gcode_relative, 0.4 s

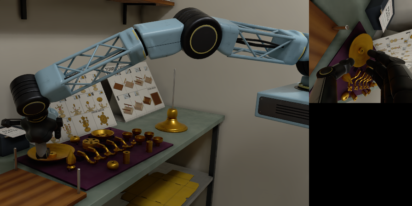R 656 684 96, 54 -45 -71, 55 -45 71, 33, tips 0 -29 176, 30 27 178, 0 27 178, -30 27 178. Camera -275 1194 476, 66 -72 -23, -73 -68 5

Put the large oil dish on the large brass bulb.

G91 G1 X-0.2 Y0.4 Z-1.9 A0.0 B0.0 C0.0 S33.6
